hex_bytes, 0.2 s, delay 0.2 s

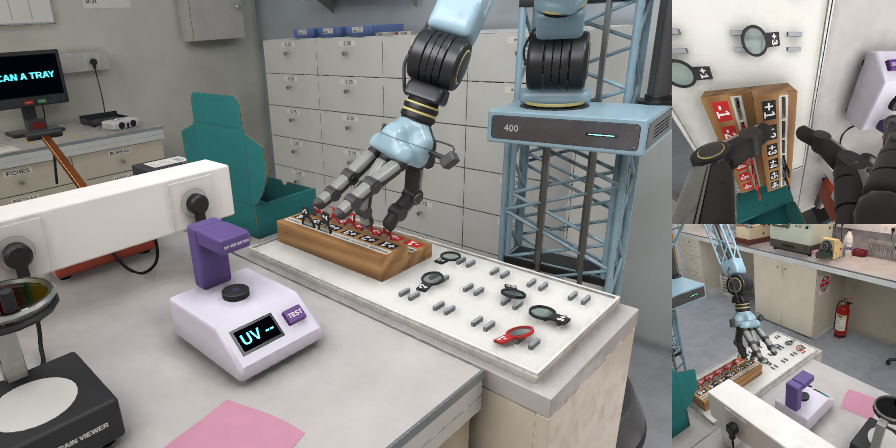R 61 319 877, -37 93 -7, -72 -33 -61, 32, tips 0 -29 176, 30 124 157, 0 27 178, -30 116 164. Camera 430, -2 35 94, 100 5 0

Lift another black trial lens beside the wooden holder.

90B82380D8EA8E04B9C9E80080080080080080080080080080080D7FB
